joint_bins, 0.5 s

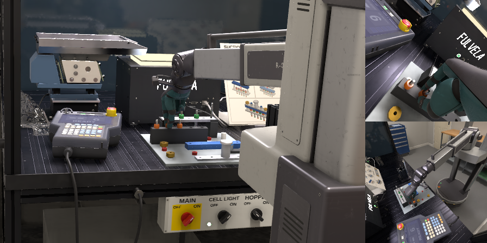R joints -12 82 210 -10 -46 17, 829 155 71, 0 -1 -100, 100 0 0, 0, tips 14 37 121, 17 62 122, 7 32 76, -8 29 69, -16 30 60. Torso joints 673. Base. Camera -886 638 509, 93 -29 -23, -28 -96 6

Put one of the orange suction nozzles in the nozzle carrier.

131 149 126 134 108 119 0 128 128 128 128 128 128 128 128 125 128 128 125 127 129 126 128 128 128 128
